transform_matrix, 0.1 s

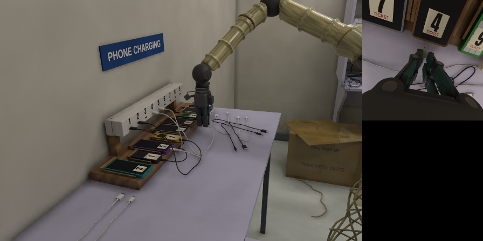R 719 -436 857, 0 0 -100, -47 -88 0, 11. Base. Camera 901 799 1356, -6 -93 -36, -100 8 -5
matrix: 0.884 -0.468 -0.003 0.719 -0.468 -0.884 0.004 -0.436 -0.005 -0.002 -1.000 0.857; gripper: 0.011
base: 0.000 0.000 0.000

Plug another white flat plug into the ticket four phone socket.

matrix: 0.883 -0.469 -0.001 0.724 -0.469 -0.883 0.004 -0.439 -0.003 -0.003 -1.000 0.856; gripper: 0.000
